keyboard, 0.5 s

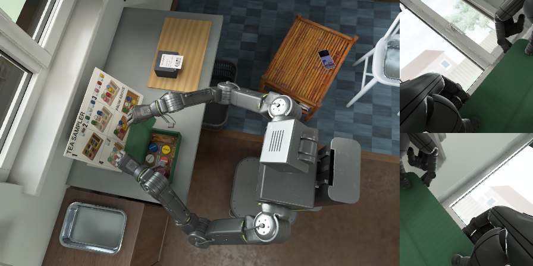R -383 999 364, -71 70 -9, -65 -70 -28, 10, tips 13 24 103, 20 51 105, 5 41 103, -8 34 54, -18 33 49. L -407 1000 220, -63 70 32, 52 70 -49, 6, tips 14 -30 104, 20 -54 105, 6 -43 104, -8 -34 54, -18 -33 49. Base. Camera 2095, -10 95 30, 99 10 0

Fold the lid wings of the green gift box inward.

R> d22 f5 s4 k2 q1 j7 x10 thumb 0 2 0 index 0 -1 -1 middle 0 -1 -1 ring 0 0 -2 little 1 0 -3 L> d22 f5 s5 i4 e1 j6 x6 thumb -1 0 0 index 0 1 0 middle -1 3 -1 ring 0 0 -3 little 0 0 -3
